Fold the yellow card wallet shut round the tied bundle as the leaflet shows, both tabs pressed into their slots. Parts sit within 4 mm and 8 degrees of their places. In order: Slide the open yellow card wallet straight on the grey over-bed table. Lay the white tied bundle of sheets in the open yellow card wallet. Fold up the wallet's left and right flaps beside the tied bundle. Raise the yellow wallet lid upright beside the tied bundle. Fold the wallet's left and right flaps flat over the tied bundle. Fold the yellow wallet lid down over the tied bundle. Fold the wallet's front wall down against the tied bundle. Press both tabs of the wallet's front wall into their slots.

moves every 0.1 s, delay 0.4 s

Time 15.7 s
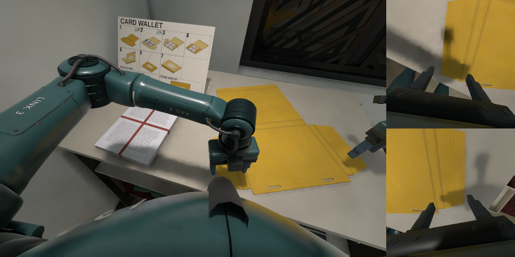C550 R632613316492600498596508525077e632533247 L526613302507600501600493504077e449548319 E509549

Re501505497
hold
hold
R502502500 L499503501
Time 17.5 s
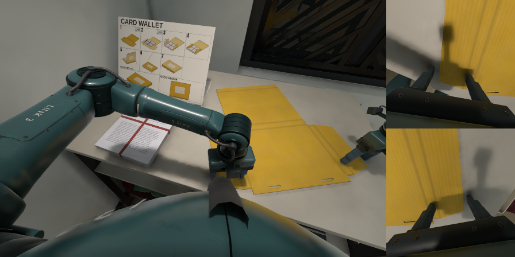C550 R633622316493600499597507521076e632537248 L526621302507600500600493504076e450553318 E509549

R486502476499508502496 L492502509501509498500
R482502470499511503500 L488502512501511498500
R479502467499511503500 L488502513501513498500
R478502466499511502500 L488502513501513498500
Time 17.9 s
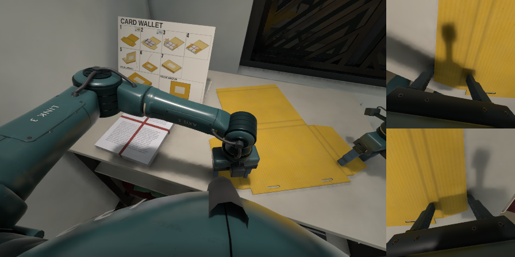C550 R630622314494600499598506520079e632536246 L528621303506600499600494504077e453553318 E509549

R476502466499512503500 L489502513500513498500
R476502467499512503507 L490502512500513498500
R475502467499512503500 L491502513500514498500
R475502469499511503500 L493502512500513497500
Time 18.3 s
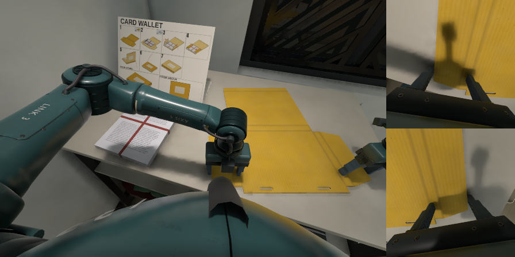C550 R626622304494600500600506506078e635537235 L523621306506600499599494490077e447552319 E509549

R477502475499509504500 L495502511500511497500
R483502481500506503500 L497502507500509498500
R493502487500504503500 L494501507
R503500492 L490499507
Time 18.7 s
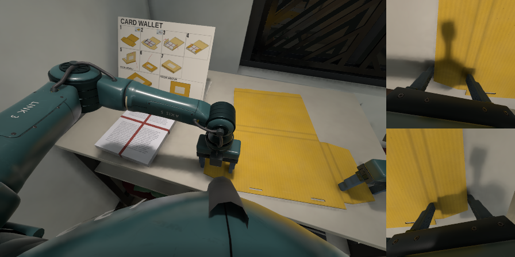C550 R619622290496600502599505488078e635539221 L518621311505600498596494473077e442551319 E509549

R507491494 L490491505
R504481497499500502500 L491480503
R487473505 L481473506e478481499
R469473512 L468472512
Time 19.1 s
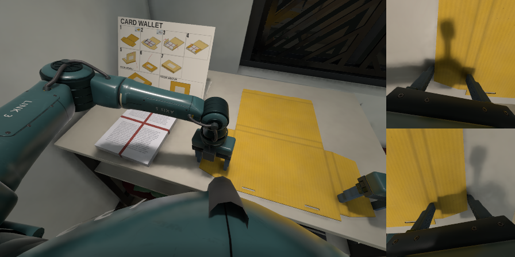C550 R614621282495600503598506479075e634540213 L515621314506600497592494462075e439550319 E509549

R457481518501501500500 L464481515499500499500
R453492521502501501500 L467492516498500498500
R450498523503501502500e502490543 L470499517497500499500
R447499524503501503500e499487549 L472499518496499499500e487498495
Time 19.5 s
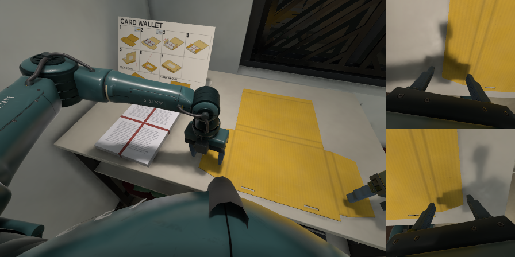C550 R613615282492600502597508478075e633540210 L509614316507600497592492462076e432545319 E509549

R446499524503501503500 L472499519497499499500e476500490
R448499524503502502500 L472500518497499498497e476502489
R447498524503502502500 L472499518497499498500
R448499524503501502500 L473499518497500498500
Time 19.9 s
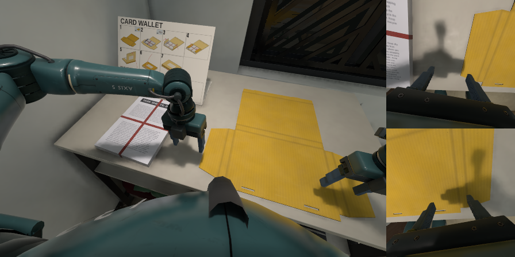C550 R594610290491600504597510477075e635538224 L495609323509599495592490462076e417542315 E509549

R448499525503501503500 L472499518497500498500
R448498524503501503497 L471499518
R448498524504502502500 L471499518498499499500
R449498524504502502500 L472498517497499498500
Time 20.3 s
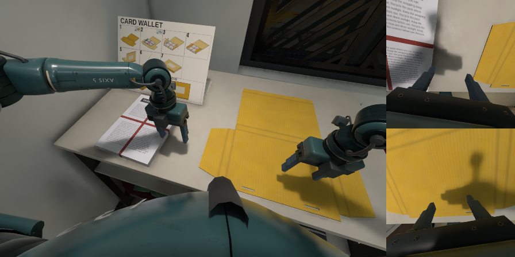C550 R571609300488599509596513475075e632532248 L484608331512599490592486464073e408542311 E509549

R449498523503501503500e464499541 L471498517497499498500
R449498524503501502500e462499538 L471498518497500499500
R448499524504501502500e459501535 L471499518497500499500
R448499524504501502500 L471499518497499498500
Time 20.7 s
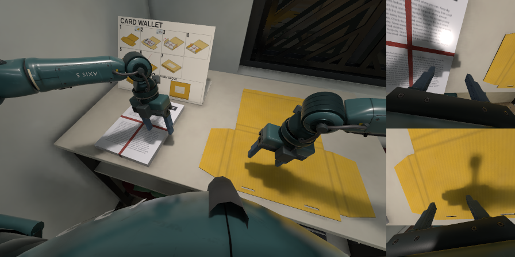C550 R549608311486598513595517474072e620531270 L471608338514598487592482465073e401542306 E509549

R449498524503501502500 L469498519497499498500
R448497524503501502500 L467498520498499499497
R448498524504501502500 L465499522498500499497
R448498524504502502500e452503517 L464499522497500498500
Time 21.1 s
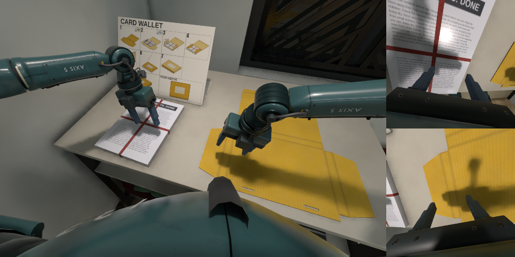C550 R527608321483597518594521473072e604531287 L459607346517597482592478466073e397542304 E509549

R449498525504502502500 L466499521497499498500
R449497525504501502497 L470498519498499499500
R451498524503501502497 L478498514498500499500
R457500521503501502500 L487500508498500499500
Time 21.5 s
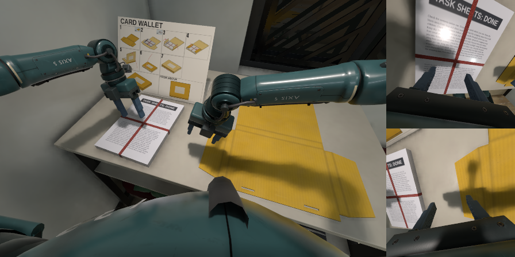C550 R505607331481596523593525473072e584534298 L445606355519596479591474468070e396543303 E509549

R473507514 L495508503
R490513506 L500515501
R500512502 L501512500500500500500
hold
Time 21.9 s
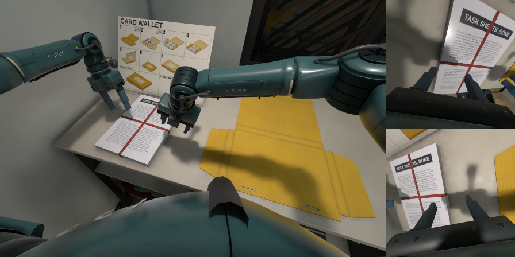C550 R483606341479594527592529472069e563536302 L433605362522594475591470470070e399543305 E509549

L500500500
hold
R501500501
hold
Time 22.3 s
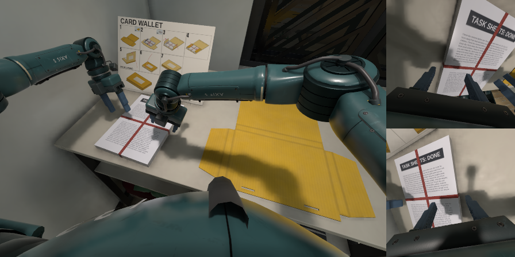C550 R475610345478593529591530472069e555540302 L431610363523594474591470471070e401545306 E509549

R501500501
hold
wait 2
R496511502 L503511500
R492522504 L506521499500499500500
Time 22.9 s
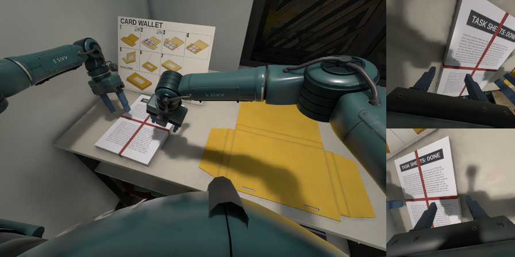C550 R476610345478593529591530472069e555540303 L431610363523594474591470471070e401545306 E509549

R490521504 L508520498
R490511504 L509511497
R489504504 L512504496
R488501504 L513502495
R488500504 L511500496
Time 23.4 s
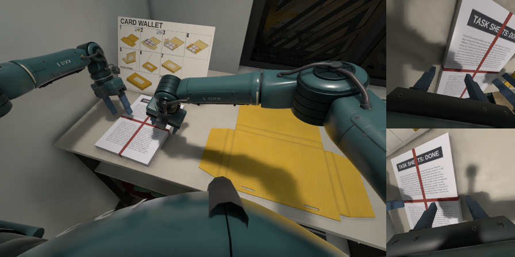C550 R474615346478593529591530472069e553543302 L433614363523594474591470471070e402547306 E509549

R488499504 L511500496
R488496504 L512497496
R488493503502499503496 L512494496
R489487502 L512488496
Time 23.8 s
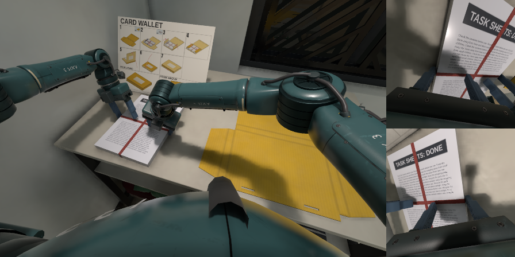C550 R470618348479593529591529472071e547546302 L437617362523594474591470471071e402549306 E509549

R489483501 L512485496
R489486501 L512488496498501496505
R489491501502499505505
R490494501
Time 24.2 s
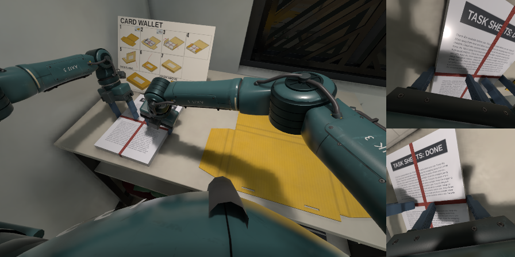C550 R470618348482594528592526471075e544546301 L437616361520595475592473472075e401548306 E509549

hold
hold
L512497497
hold
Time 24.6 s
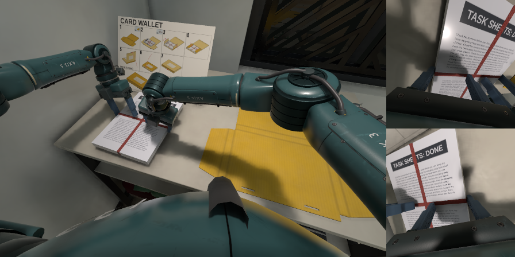C550 R469615348482594528592526471075e545544301 L437613361520595475592473472075e401546306 E509549

hold
R492490501502497504500 L514493495499499496500
R496486501502494504500 L517488492499496496500e494493496
R502483500502491505500 L521486488499492496500
R507485500502487505500 L525487484499489496500
R510488500501484505500 L529491482499486496500
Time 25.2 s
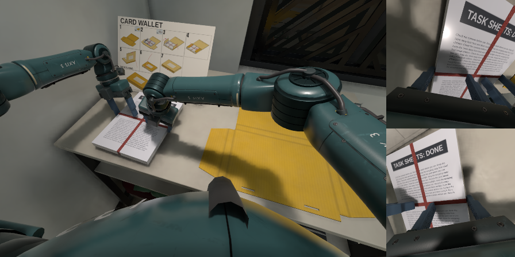C550 R469614348482594528592526471075e545544301 L437613361520595475592473472075e401546306 E509549

R512492499501482504500 L531494480499484495500
R513494498501481504500 L533495479500483495500
R513495498501480505500 L533495479500482496500
R512495497500480505500 L534495480500482496500
